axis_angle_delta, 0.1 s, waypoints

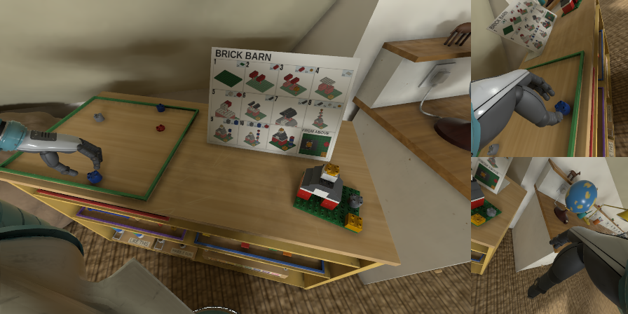R 455 -355 199, 0 0 -100, 100 0 0, 96, tips 15 -12 123, 21 106 124, 4 106 125. L 265 556 62, 0 0 -100, -90 44 0, 38, tips 16 -20 124, 23 -73 125, 6 -73 125. Base. Head 32 49. Camera 229 41 457, 56 35 -76, 53 -85 0

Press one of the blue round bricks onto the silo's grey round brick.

right thumb: 0.0 0.0 0.0
left position: 0.1 0.0 -2.7; gripper: 3.9; thumb: 0.0 0.0 0.0; index: 0.1 -0.1 0.0; middle: 0.0 -0.1 0.0
base: 0.0 0.0 0.0
head: -0.3 0.0
